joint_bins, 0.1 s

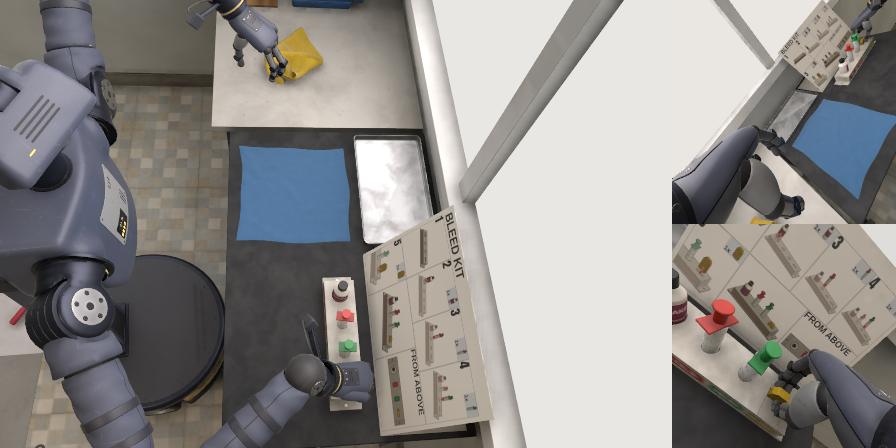R joints 42 67 -42 110 51 -69 38, 545 -358 875, -1 -2 -100, 100 -3 -1, 12, tips 15 31 125, 23 60 125, 6 58 126, -10 43 56, -22 42 51. L joints 10 122 2 120 127 -48 -5, 426 314 1097, 0 0 -100, -86 51 0, 66, tips 15 -6 124, 24 -85 125, 6 -88 125, -10 -40 66, -22 -39 60. Torso joints 631. Base. Camera 368 -518 1995, 17 42 -89, 98 -16 11

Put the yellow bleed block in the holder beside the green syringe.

131 129 129 129 131 125 127 80 128 125 127 128 130 128 128 130 127 128 127 130 128 127 130 132 129 119 134 125 135 130 120 128 125 128 128 130 128 128 131 128 128 128 128 128 128 128 129 128 128 128
